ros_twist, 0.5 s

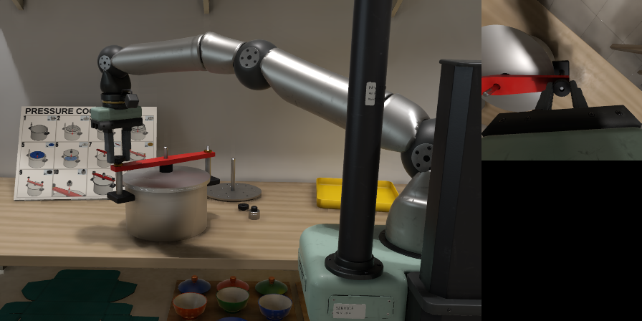R 396 625 208, 0 0 -100, -67 74 0, 30. Base. Camera -830 323 498, 97 1 -23, 1 -100 2

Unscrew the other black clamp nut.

twist: {linear: {x: 0.001, y: 0.001, z: 0.000}, angular: {x: 0.00, y: 0.00, z: 0.05}}
gripper: {position: 0.045}
cmd_vel: {linear: {x: 0.000, y: 0.000}, angular: {z: 0.000}}
